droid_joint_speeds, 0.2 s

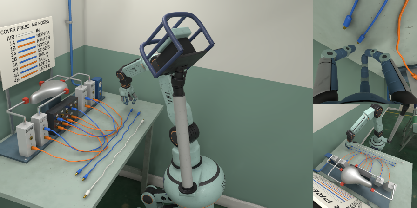R joints 28 9 103 -18 47 -26, 407 -298 74, 2 -38 -93, 98 17 -5, 18, tips 0 -34 146, 7 4 147, -8 4 147. Torso joints 84. Base. Camera -206 1296 919, 23 -87 -44, -95 -30 10

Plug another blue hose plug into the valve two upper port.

[0.04, 0.06, 0.07, -0.03, -0.08, 0.18, 0.88, 0.000, 0.000, 0.000, 0.000, 0.000, 0.000, 0.000, 0.000, 0.000, 0.000, 0.000, 0.000, 0.00]
